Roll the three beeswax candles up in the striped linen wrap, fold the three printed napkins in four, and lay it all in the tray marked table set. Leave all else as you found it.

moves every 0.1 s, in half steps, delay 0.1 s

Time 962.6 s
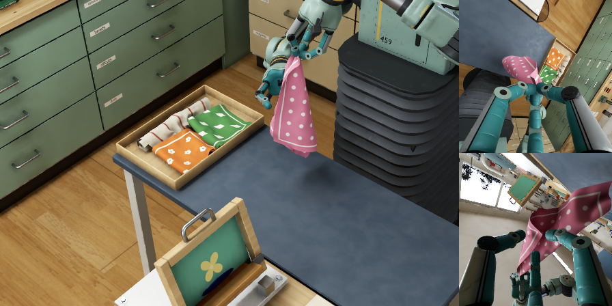C542 R516786615492497400600497492040t500473647i524514647m476514647e524830729 L527731592461592503411463473000t500509645i506497642m495496643e608709566

R517496477489508522500
hold
hold
hold
hold
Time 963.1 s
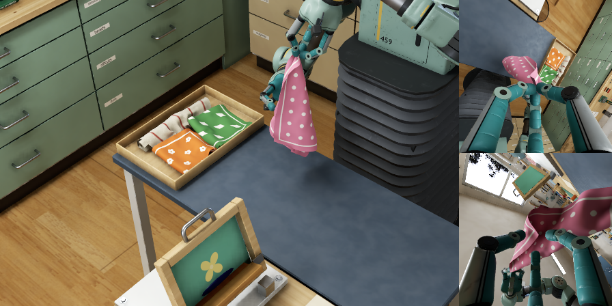C542 R519785611489490401599508488040t500473647i524514647m476514647e533836723 L527731592461592503411463473000t500509645i506497642m495496643e608709566

hold
hold
hold
hold
hold
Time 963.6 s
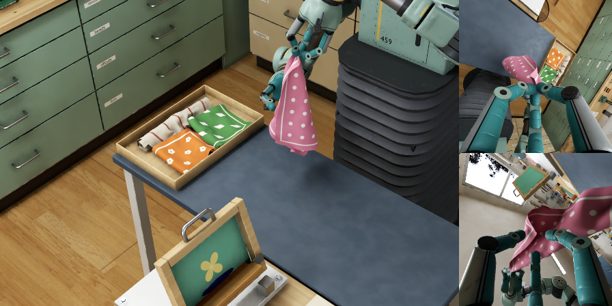C542 R519785611489490401599508488040t500473647i524514647m476514647e533836722 L527731592461592503411463473000t500509645i506497642m495496643e608709566

hold
hold
hold
hold
hold
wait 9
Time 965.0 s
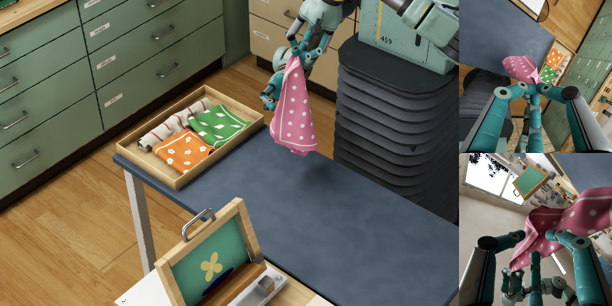C542 R519785611489490401599508488040t500473647i524514647m476514647e533836723 L527731592461592503411463473000t500509645i506497642m495496643e608709566

hold
hold
hold
hold
hold
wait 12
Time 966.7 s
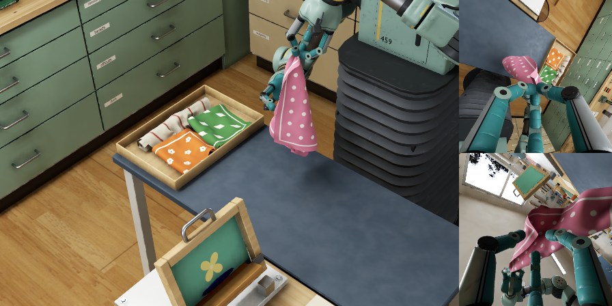C542 R519785611489490401599508488040t500473647i524514647m476514647e533836723 L527731592461592503411463473000t500509645i506497642m495496643e608709566

hold
hold
hold
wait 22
R499496489499500503500t500501500i498499500m502499500
R497496479498500505500t500504499i496498499m504498499e501506469
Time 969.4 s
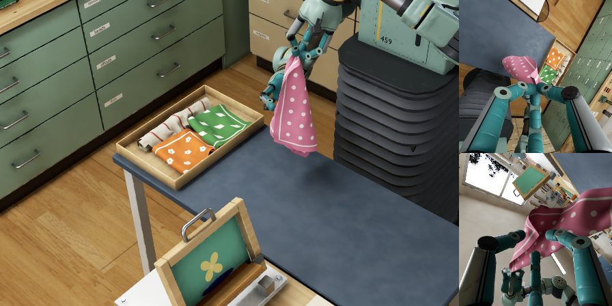C542 R519785611489490401599508488039t500473647i524514647m476514647e533836723 L527731592461592503411463473000t500509645i506497642m495496643e608709566

R494494469499500507500t500501500i499499500m501499500e503508457
R495496466499502507500e506508453
R495494466501502506500t500499500e504506454
R495496466501502506500e504506454
R494494469501500506500e504504454
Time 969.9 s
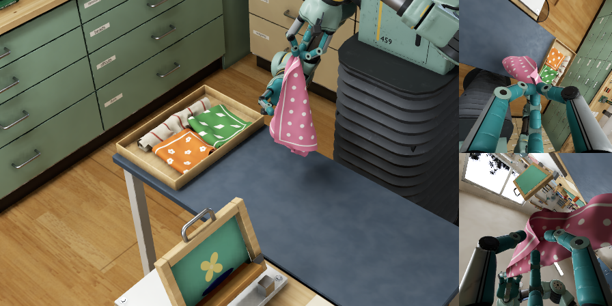C542 R517785605489489401598512487036t500474647i522512646m478513646e534837716 L527731592461592503411463473000t500509645i506497642m495496643e608709566

R494494469501500506500e505504456
R497496479
hold
R503498496499500503500
R502496499
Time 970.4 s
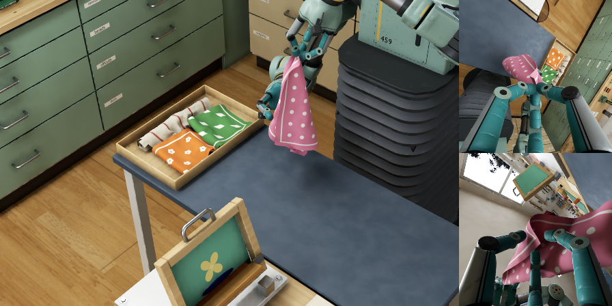C542 R516785600489490401598515487036t500474647i523512646m477513646e535838709 L527731592461592503411463473000t500509645i506497642m495496643e608709566

hold
hold
hold
hold
hold
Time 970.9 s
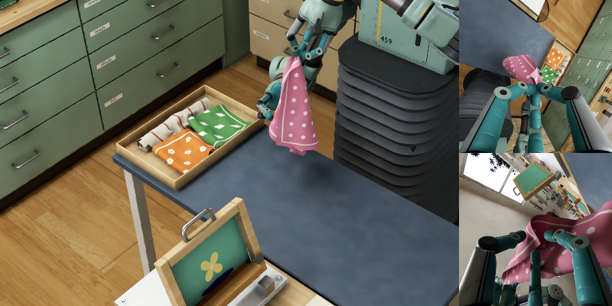C542 R516785600489489401598516487036t500474647i523512646m477513646e535838708 L527731592461592503411463473000t500509645i506497642m495496643e608709566

hold
Ri499500500
Rt500505499i494497498m506497498
Rt500502500i498499500m502499500
Rt500506498i493496497m507496497
Rt500502501i499500501m501500501
Rt500502499i497499499m502499499
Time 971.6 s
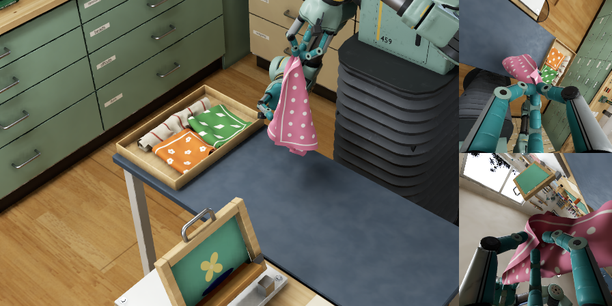C542 R516784600489489401598516487026t500478646i518510645m482510645e535838708 L527731592461592503411463473000t500509645i506497642m495496643e608709566

Rt500507498i492496497m508496497
Rt500499500i501501501m499500501
Rt500500501i501500502m500500502
Rt500500501i500500501m500500501
Rt500500501i501500501m499501501
Rt500504499i495497498m505497498
Rt500502501i500500501m501500501
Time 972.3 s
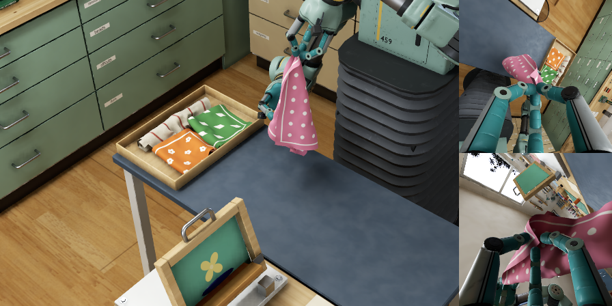C542 R516784600489489401598516487021t500481646i515509646m484509646e535838708 L527731592461592503411463473000t500509645i506497642m495496643e608709566

Rt500503499i496498499m504498499
Rt500500501i501501501m499501501
hold
Rt500501501i500500501m500500501
Rt500503498i496497498m504497498
Rt500502500i499499500m501499500
Rt500505498i495497497m505497497
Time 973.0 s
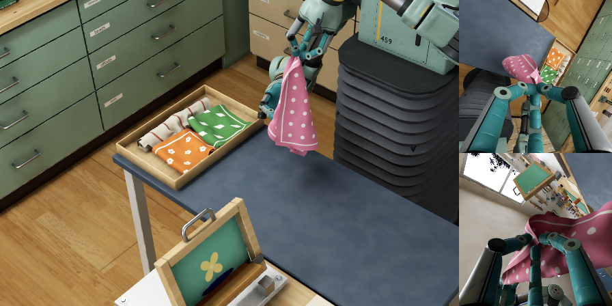C542 R516784600489489401598516487013t500486646i512507646m488507645e535838708 L527731592461592503411463473000t500509645i506497642m495496643e608709566

Rt500501501i499500501m500500501
Rt500501499i498499499m502499499
Rt500506497i492495496m508495496
Rt500501500i499500500m501500500
Rt500505498i494496497m506497497
Rt500509495i489493493m511494493
Rt500512493i485491490m514492490
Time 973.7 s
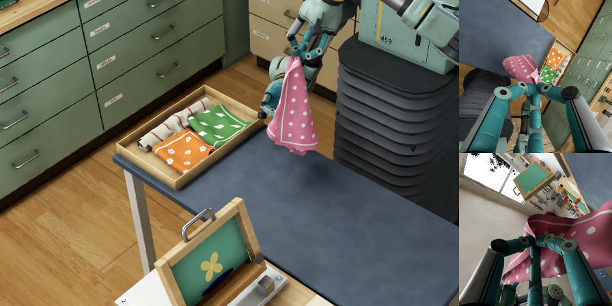C542 R516784600489489401598516487002t500490645i507504644m492504644e535838708 L527731592461592503411463473000t500509645i506497642m495496643e608709566

Rt500511494m512493492
hold
hold
hold
Rt500511494
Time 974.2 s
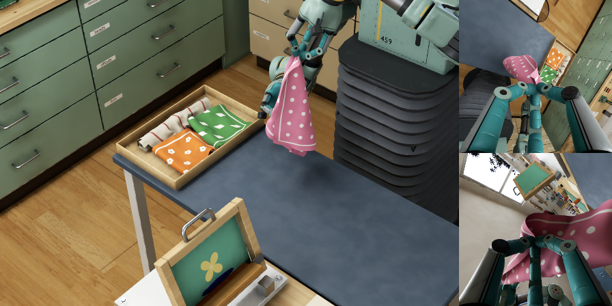C542 R516784600489489401598516487000t500492644i506504643m495502642e535838708 L527731592461592503411463473000t500509645i506497642m495496643e608709566

hold
hold
Rt500511494
Rm511494493
hold
